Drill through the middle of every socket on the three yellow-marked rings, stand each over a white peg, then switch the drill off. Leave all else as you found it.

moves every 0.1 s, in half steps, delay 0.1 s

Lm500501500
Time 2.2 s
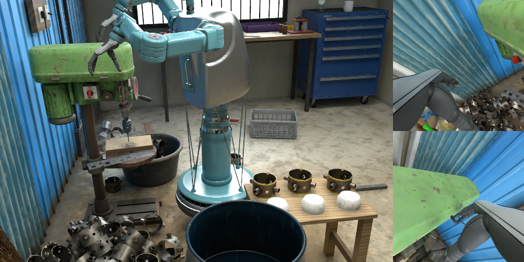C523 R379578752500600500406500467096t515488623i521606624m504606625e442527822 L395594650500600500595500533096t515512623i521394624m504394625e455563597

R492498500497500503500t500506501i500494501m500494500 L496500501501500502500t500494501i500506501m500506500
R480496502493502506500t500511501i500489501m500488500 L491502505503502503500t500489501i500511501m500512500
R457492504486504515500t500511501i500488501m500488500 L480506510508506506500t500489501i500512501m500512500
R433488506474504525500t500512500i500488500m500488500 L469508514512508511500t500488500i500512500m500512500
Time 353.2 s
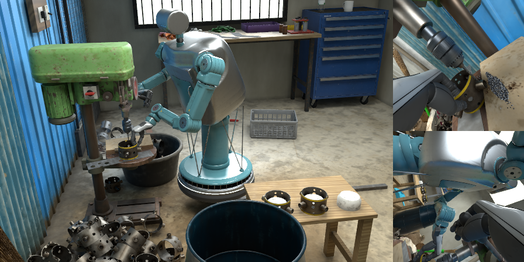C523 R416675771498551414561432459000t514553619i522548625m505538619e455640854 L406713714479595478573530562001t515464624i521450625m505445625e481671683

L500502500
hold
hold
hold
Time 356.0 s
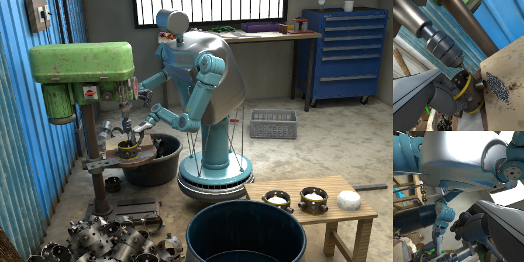C523 R416675771498551414561432459000t514553619i522548625m505538619e455640854 L406713714479595478572530562001t515464624i521450625m505445625e481671683

hold
hold
R483514507501498516500t503516491i497484492m500501501
R464534507500498534500t505526482i495476487m500497499
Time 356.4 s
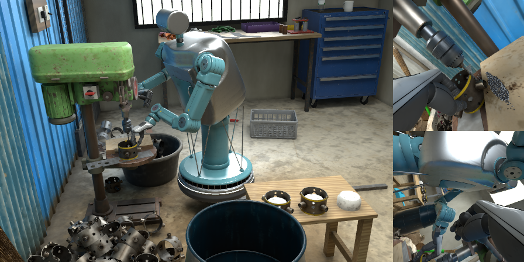C523 R416675771498551414561432459000t514553619i522548625m505538619e455640854 L406713714479595478572530562001t515464624i521450625m505445625e481671683

R450544507500500542500t506527481
R446542508501500544500
R450534507501498539500i496477487 Lm499502500
R458524506501498531500
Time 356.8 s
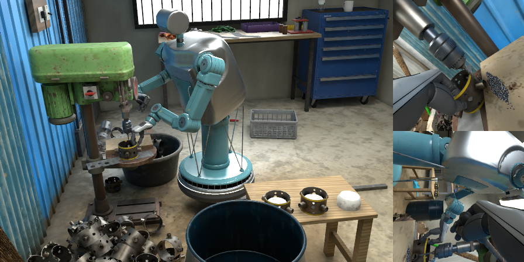C523 R407683771484548414577452458000t514555619i522547624m505538619e452645851 L406713714479595478572530562001t515463624i521450625m505445625e481671683

R469514507501498523500
R480508508500500515500i496478488m500497499
R483506507500500508500t506523485i495475485 L501504502
R483506507501498504500
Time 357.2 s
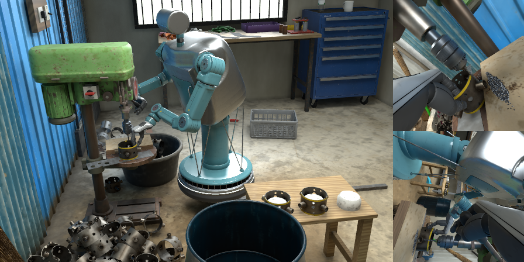C523 R401686771477545414584465459000t514555619i522546624m505538619e450648849 L406713714479595478572530562001t515463624i521450626m504445626e481671683

hold
hold
R485506507499496502500
hold
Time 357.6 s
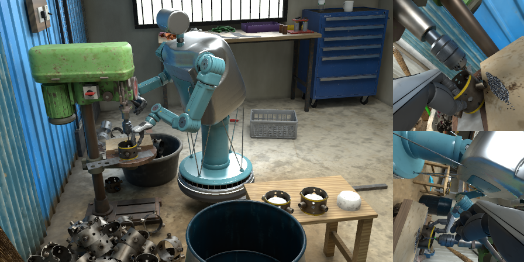C523 R401687771474546415584468457000t514555619i522545624m505538619e450648849 L406713714479595478572530562001t515463624i521449626m504445626e481671683

R485506507
R485504507498496501500
R486504508
R486504508
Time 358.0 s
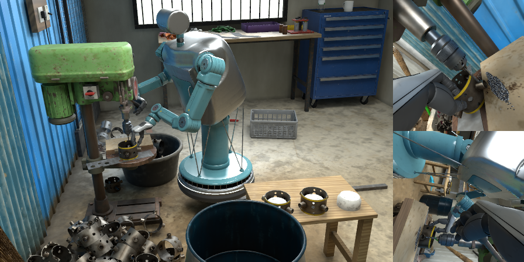C523 R400687771474545415585469457000t514555619i522545624m505538619e450648849 L406713714479595478572530562001t515463624i521450626m504445626e481671683

R485504507499496502500 Lt503486495m501504498
R485504507
hold
R485504507
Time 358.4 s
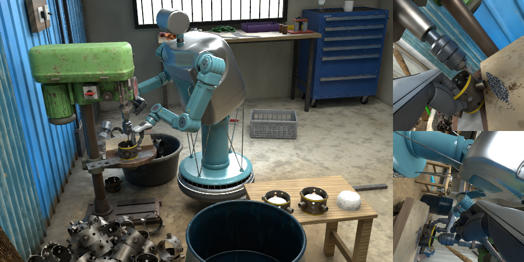C523 R400687771473545415585470457000t514555619i522545624m505538619e450648849 L406713714479595478572530562001t514463624i521449626m504445625e481671683

R486504508498496501500
R486504508
R485504507
R485504507499496502500
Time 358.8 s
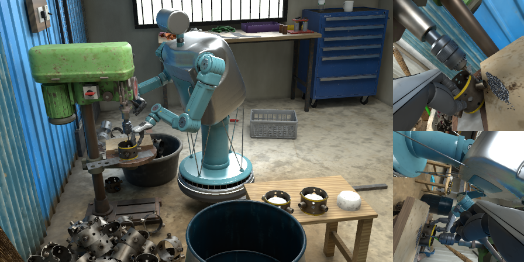C523 R400687771473545415585470457000t514555619i522545624m505538619e450648849 L406713714479595478572530562001t515463624i521449626m504445625e481671683

hold
R486504508
hold
R485504507498494501500
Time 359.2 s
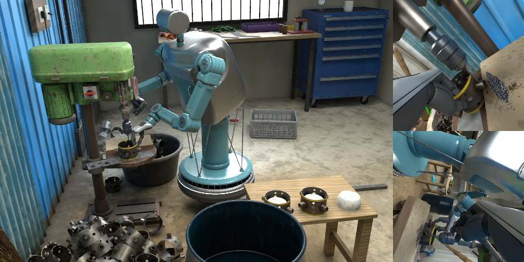C523 R399687771472545415585471457000t514555619i522545624m505538619e450648849 L406713714479595478572530562001t514463624i521449626m504445625e481671683

hold
R486504508499496502500
hold
hold
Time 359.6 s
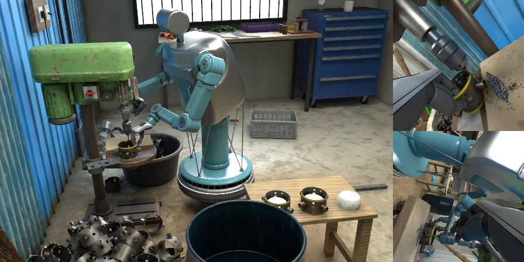C523 R399687771472544415586471457000t514555619i522545624m505538619e450648848 L406713714479595478572530562001t514463624i521449626m504445625e481671683

R485504507
hold
hold
R486504508499496502500
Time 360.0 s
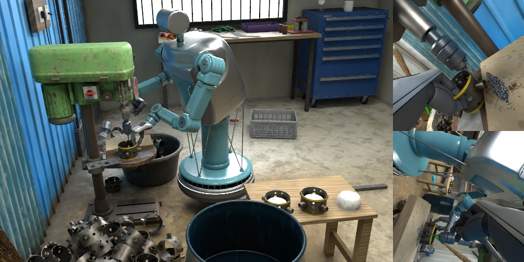C523 R398688771472544415586472457000t514555619i522545624m505538619e449649848 L406713714479595478572530562001t514463624i521449626m504445625e481671683

Ri496477486
R498498507
R498498507
R498498507500496500500
